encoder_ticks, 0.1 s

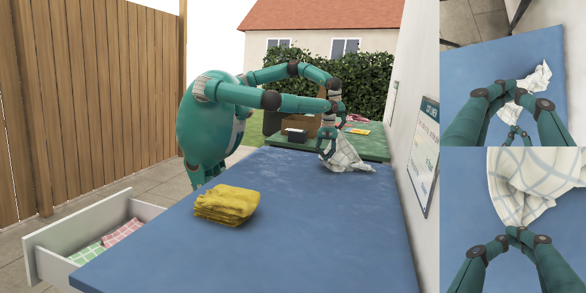R joints 92 25 -74 52 85 -84 43, 592 -50 898, 3 0 -100, 100 6 3, 0, tips 0 -3 144, 12 -3 145, -12 3 146. L joints 116 45 -109 70 -69 64 24, 622 159 999, 22 1 -97, 92 -32 21, 0, tips 0 0 145, 12 -2 146, -12 -2 146. Torso joints 477. Base. Camera 695 -1500 1290, -40 88 -26, 91 42 4
3097,2328,1210,2644,3019,1093,2534,0,0,-3,144,12,-3,145,-12,3,146,3363,2563,803,2847,1264,2771,2322,0,0,0,145,12,-2,146,-12,-2,146,477,0,0,2048

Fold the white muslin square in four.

3100,2381,1220,2710,3018,1080,2555,0,0,16,132,12,-18,136,-12,-13,137,3366,2561,804,2848,1267,2772,2337,0,0,-23,130,12,15,136,-12,16,136,477,0,0,2048
